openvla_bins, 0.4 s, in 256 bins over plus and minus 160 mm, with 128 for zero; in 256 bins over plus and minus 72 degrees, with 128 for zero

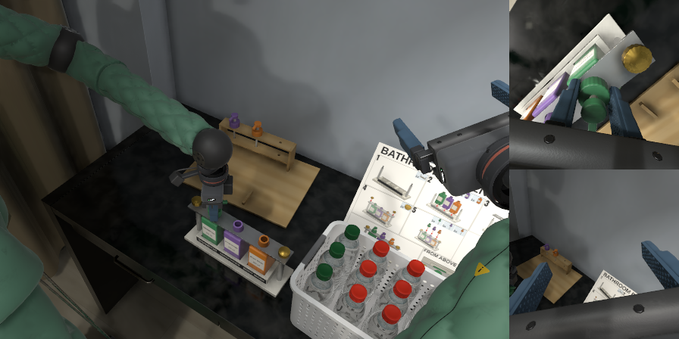R 239 -72 467, -4 -54 84, 91 -36 -19, 110. L -101 103 963, -5 71 71, 0 -71 71, 34. Base. Camera 896, 5 -71 -71

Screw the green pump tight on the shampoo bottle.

128 128 128 128 128 128 255 128 128 128 124 186 186 57 128 128 128
